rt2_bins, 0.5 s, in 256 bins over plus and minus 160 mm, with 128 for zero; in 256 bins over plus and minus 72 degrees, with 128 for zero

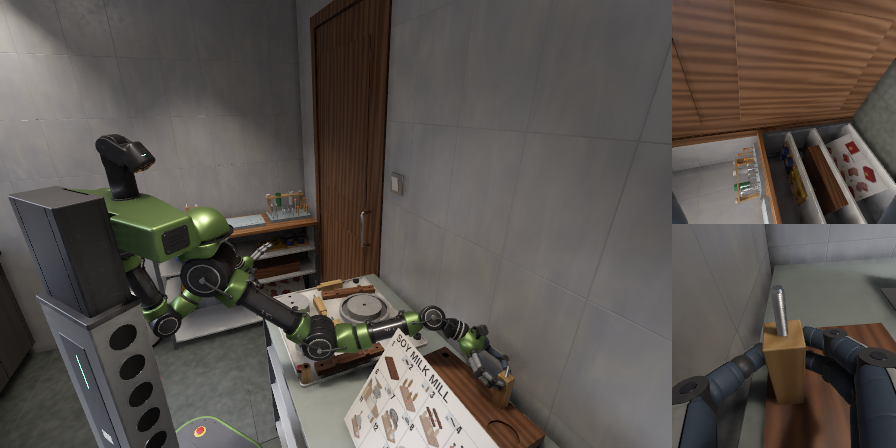R 360 -951 113, -53 -77 -36, -82 57 1, 23, tips 0 -20 143, 12 21 146, -12 21 146. L 597 60 92, 90 -28 -33, -30 13 -94, 126, tips 0 103 127, 12 -102 129, -12 -102 129. Base. Camera -405 -867 805, 82 45 -36, 48 -88 -1

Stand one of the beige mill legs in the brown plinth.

0 128 129 131 128 128 128 238 128 128 128 128 128 128 128 128 128 128 128 128 128 128 128 0 128 128 128 128 128 128 128 128 128 128 128 128
